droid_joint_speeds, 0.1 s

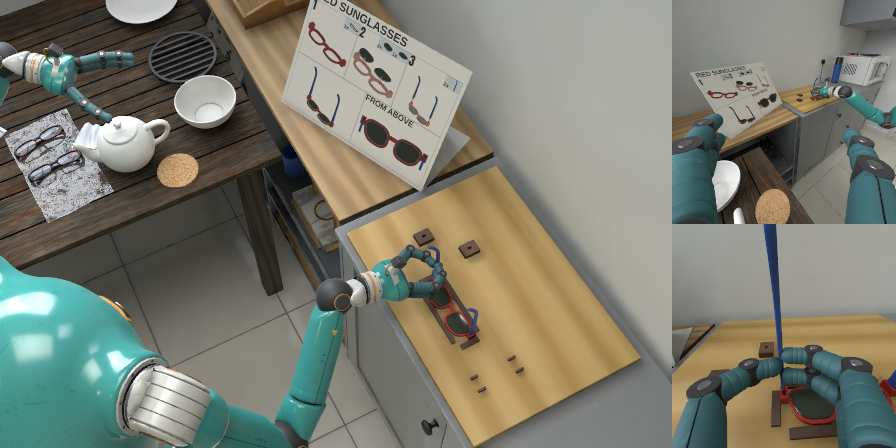R joints 36 25 9 114 -24 -65 130, 611 -447 880, 81 -54 -24, -55 -83 1, 0, tips 0 -11 129, 12 5 130, -12 5 130. L joints 46 62 18 97 -60 73 -137, 541 274 1068, 38 -90 -20, -93 -37 -5, 126, tips 0 75 145, 12 -74 147, -12 -74 147. Torso joints 390. Base. Camera -131 -727 2322, 43 30 -85, 53 -85 -3

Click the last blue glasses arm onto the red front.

[0.01, -0.01, -0.01, -0.04, -0.02, 0.02, 0.01, 1.00, 0.000, 0.000, 0.000, 0.000, 0.000, 0.000, 0.000, 0.000, 0.000, 0.00, 0.00, 0.00, -0.01, 0.00, 0.00, 0.00, 0.00, 0.000, 0.000, 0.000, 0.000, 0.000, 0.000, 0.000, 0.000, 0.000, 0.000, 0.000, 0.000, 0.00]
